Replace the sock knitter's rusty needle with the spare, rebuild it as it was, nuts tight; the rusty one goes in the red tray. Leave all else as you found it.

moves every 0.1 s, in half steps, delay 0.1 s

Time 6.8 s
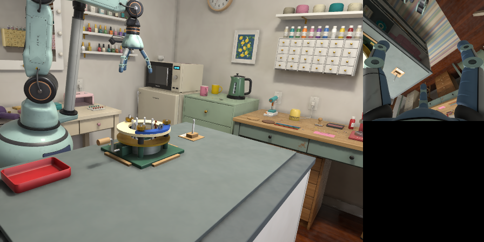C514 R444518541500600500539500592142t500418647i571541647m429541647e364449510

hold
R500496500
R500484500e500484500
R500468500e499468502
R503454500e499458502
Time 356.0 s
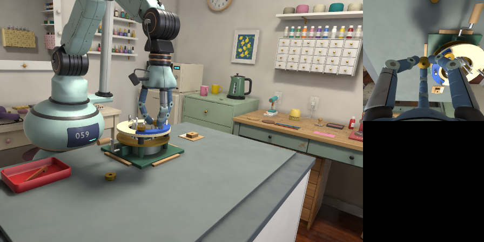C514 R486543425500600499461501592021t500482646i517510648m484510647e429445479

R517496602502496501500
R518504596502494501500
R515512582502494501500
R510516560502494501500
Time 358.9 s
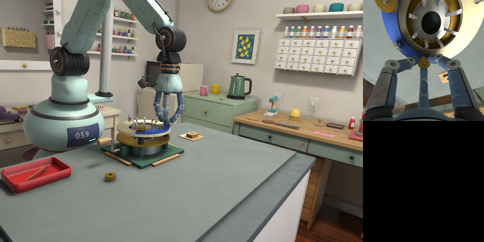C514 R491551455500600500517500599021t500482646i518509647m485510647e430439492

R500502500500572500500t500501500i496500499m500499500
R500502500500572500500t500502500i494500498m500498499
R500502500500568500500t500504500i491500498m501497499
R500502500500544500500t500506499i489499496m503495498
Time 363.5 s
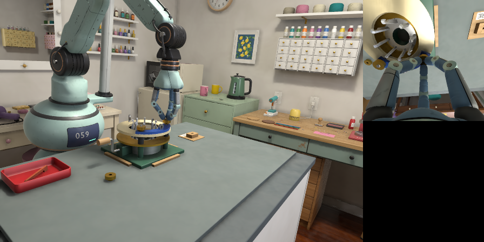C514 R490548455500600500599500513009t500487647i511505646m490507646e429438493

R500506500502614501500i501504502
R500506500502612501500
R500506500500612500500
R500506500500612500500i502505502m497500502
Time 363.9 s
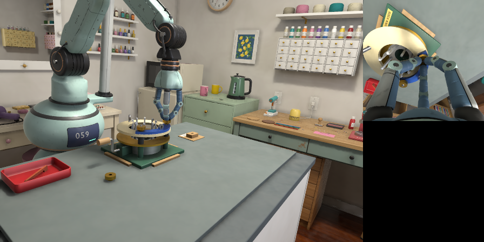C514 R490548455500600500577500436009t500487647i510505646m489507646e429438493

R500506500500612500500
R500506500503612499500
R500508500503610499500
R500508500502612501500i503504502
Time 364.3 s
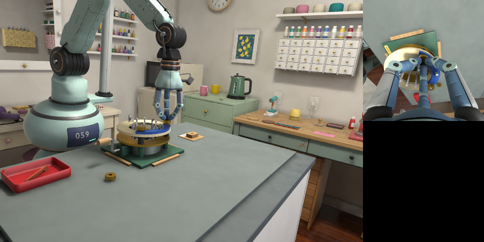C514 R490548455500600500505500400009t500487647i510507647m489507646e429438493

R500508500500610500500
R500508500500610500500i504503502
R500508500502610501500
R500508500502612501500
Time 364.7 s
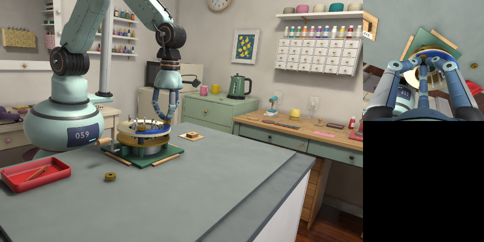C514 R490548455500600500431500428009t500487646i510507647m489507647e429438493

R500508500500612500500
R500508500500612500500i505503502
R500506500501604498500
R500498500500564500500
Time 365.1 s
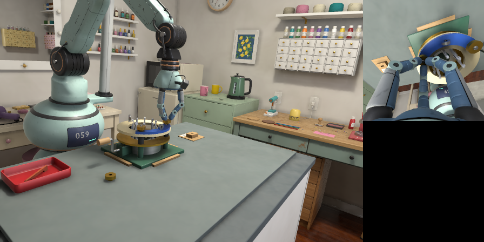C514 R490548455500600500400500503009t500487646i510507647m489507647e429438493

R500490500500518500500
R502490501500460500500i502500500
R500494500500414500500i498498499m501500499
R500500500500394500500i497497499m502500499
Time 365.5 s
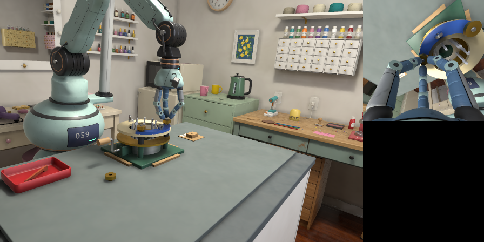C514 R490547455500600500402500518014t500487646i514509648m486506648e428438493

R501500498500388500500
R500500500498388499500
R500500500498390499500
R500500500500392500500
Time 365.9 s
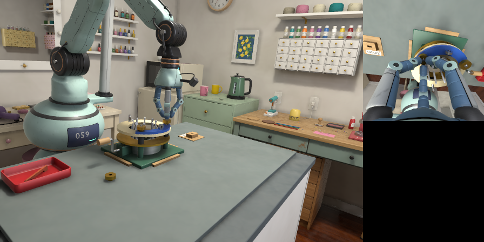C514 R490547455500600500419500441010t500487646i512507647m488506647e428438493

R500502500499390502500
R500502500500388500500
R500500500500390500500
R500500500500392500500
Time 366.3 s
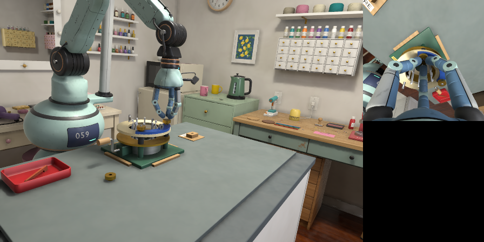C514 R490547455500600500489500401010t500487646i512506647m488506647e428438493

R500500500500390500500
R500500500500390500500
R500500500498390499500
R500500500498392499500
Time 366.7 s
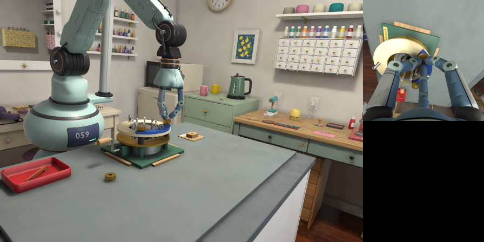C514 R490547455500600500565500424010t500487646i512506647m488506647e428438493

R500500500499388502500
R500500500499390502500
R500500500500392500500
R500500500500392500500
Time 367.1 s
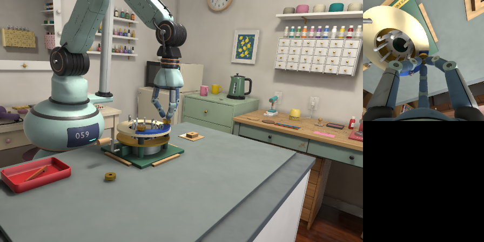C514 R490547455500600500600500496010t500487646i512506647m488506647e428438493

R500500500500388500500
R500500500498388499500
R500500500498390499500
R500500500499390502500
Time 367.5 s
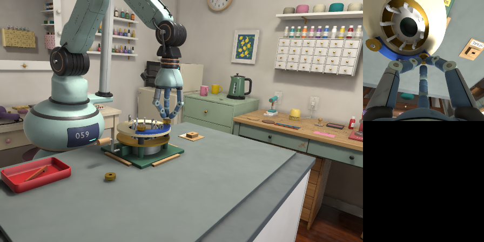C514 R490547455500600500571500570010t500487646i512506647m488506647e428438493

R500500500499396502500
R500500500500434500500
hold
hold
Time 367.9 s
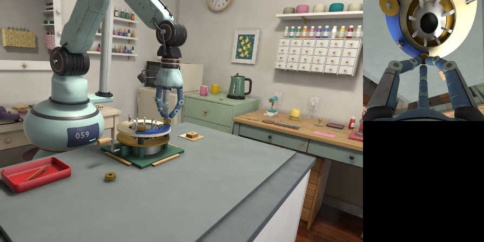C514 R490547455500600500511500599010t500487646i512506647m488506647e428438493

hold
R500510500
R500518500500506500500
R500514500500544500500
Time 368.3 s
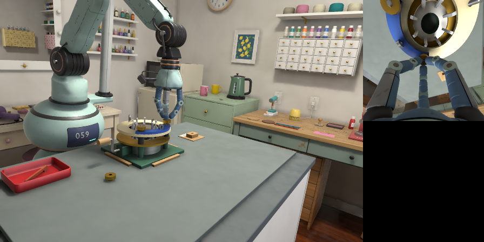C514 R490548455500600500510500599010t500487646i511506647m488506647e429438493

R500508500500588500500
R500508500500608500500i500501500
R500508500500612500500i500502500
R501508498500610500500
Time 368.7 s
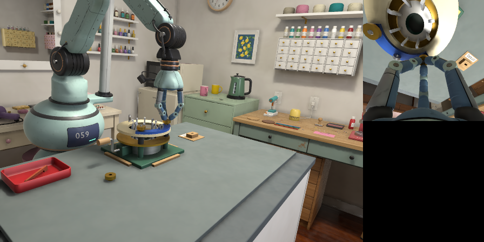C514 R490548455500600500567500574009t500487646i512505646m489507646e429438493

R500508500502612501500
R500508500502614501500i499503500
R500508500502612501500i499503501
R500506500500610500500m498499501
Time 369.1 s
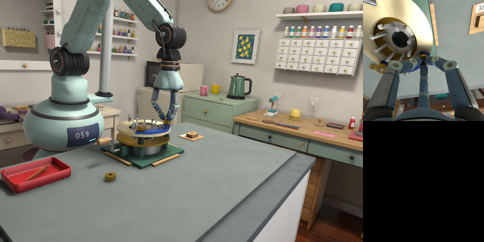C514 R490548455500600500600500502009t500487647i511506646m490507646e429438493

R500506500500610500500i500503501m498499501
R500506500502612501500
R500506500503612499500t500501500m498499501
R500508500502612501500i501503501
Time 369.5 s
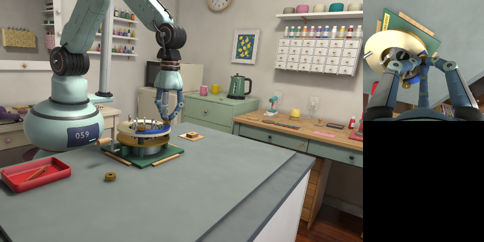C514 R490548455500600500570500429009t500486647i510506646m490506646e429438493

R499508502502614501500
R499508502500614500500i502502502
R500508500500614500500m497499502
R500508500503612499500
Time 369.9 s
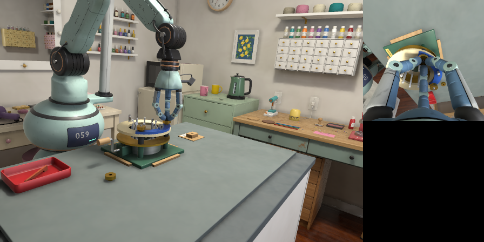C514 R490549455500600499495499400009t500486647i510507646m489507646e429438493

R502508501503612499500t500502499
R502508501500610500500i503502501
R502508501500612500500i504501501
R502508501500610500500t500502499
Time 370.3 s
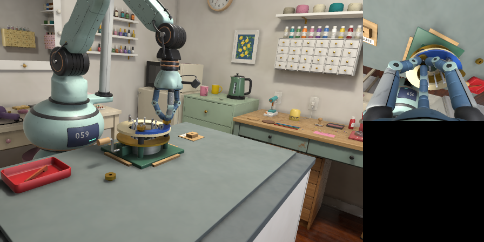C514 R490548455500600500423500436010t500486647i510507647m489507647e429438493

R500508500501610498500
R502508501501612498500
R502506501502606501500m496498501
R503498499502566501500t500499500
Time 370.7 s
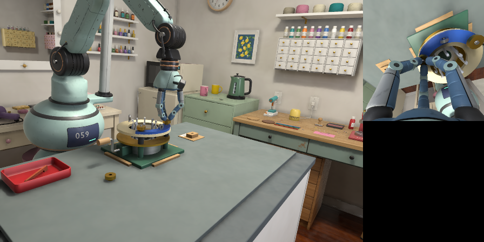C514 R490548455500600500401500512009t500488646i512507647m490507647e429438493

R501490498500518500500i502500501
R500490500498460499500i500500501m499500501
R499496502498414499500i499499500m502501500
R500500500500392500500i498499499m503501499
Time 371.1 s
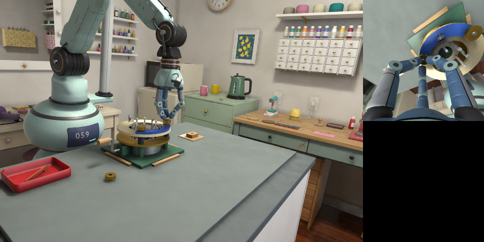C514 R490547455500600500400500509012t500487646i513507648m486505648e428438493

R500500500500390500500m502501499
R500500500500390500500
R500500500500390500500
R500500500500390500500
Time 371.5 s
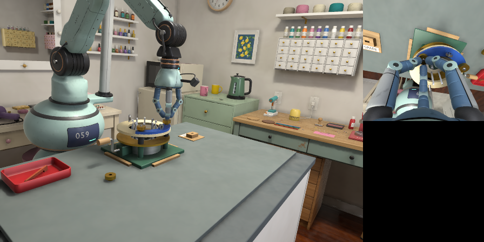C514 R490547455500600500426500433010t500487646i512506647m489506647e428438493

R500500500500390500500
R500500500498388499500
R500500500498392499500
R500500500499388502500
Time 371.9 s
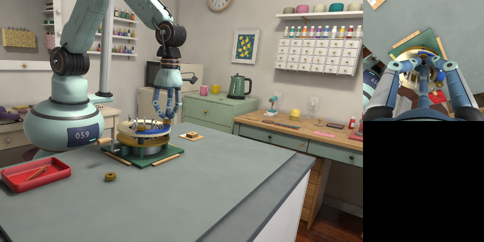C514 R490547455501600500499500400010t500487646i512506647m489506647e428438493

R500502500499390502500
R500502500500392500500
R500500500500390500500
R500500500500392500500
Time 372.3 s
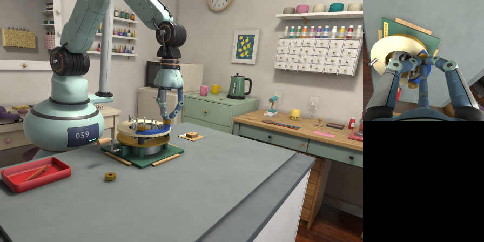C514 R490547455500600500572500430010t500487646i512506647m489506647e428438493

R500500500500390500500
R500500500500390500500
R500500500497388501500
R500500500497390501500
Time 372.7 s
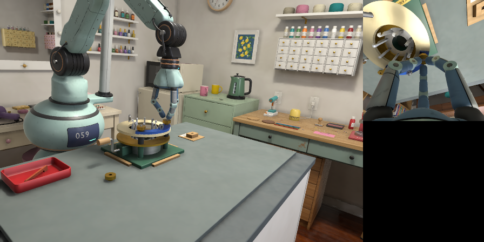C514 R490547455500600500600500505010t500487646i512506647m489506647e428438493

R500500500500388500500
R500500500500388500500
R500500500500390500500
R500500500500390500500
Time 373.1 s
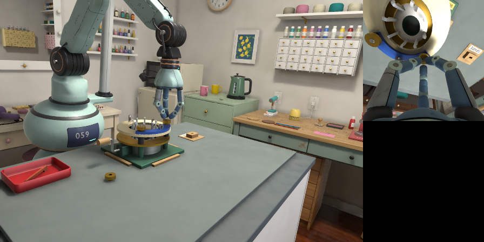C514 R490547455500600500564500577010t500487646i512506647m489506647e428438493

R500500500498396499500
R500500500498436499500
R500500500499478502500
hold
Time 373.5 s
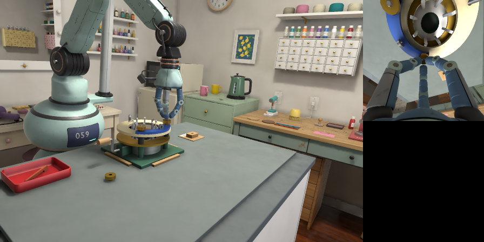C514 R490547455500600500510500599010t500487646i512506647m489506647e428438493

R500500500500500500500
hold
R500502500
R500510500
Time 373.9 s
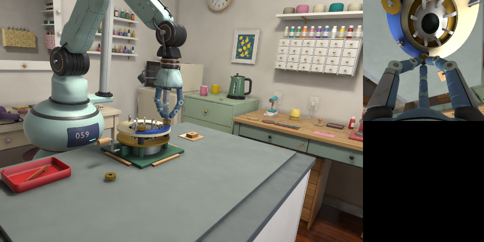C514 R490547455500600500510500600010t500487646i512506647m489506647e428438493

R500516500500508500500
R500512500500546500500
R500508500500586500500
R500508500500606500500
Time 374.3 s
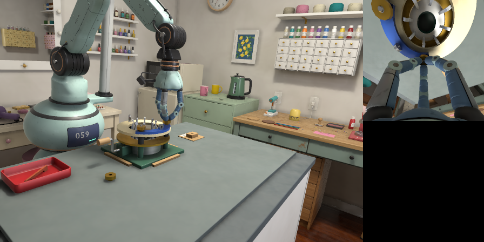C514 R490549455500600500531500595009t500487646i512505646m489507646e429438493

R500508500502612501500
R500508500502614501500i499502501
R500508500500612500500i499503501
R500508500500612500500
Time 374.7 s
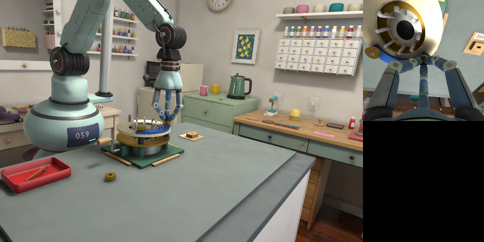C514 R490549455500600500591500542009t500487646i512505646m489507646e429438493

R500508500502612501500t500500501i499504501m499500501
R501508498502612501500
R500508500500612500500
R500508500500614500500i500504501m498500501
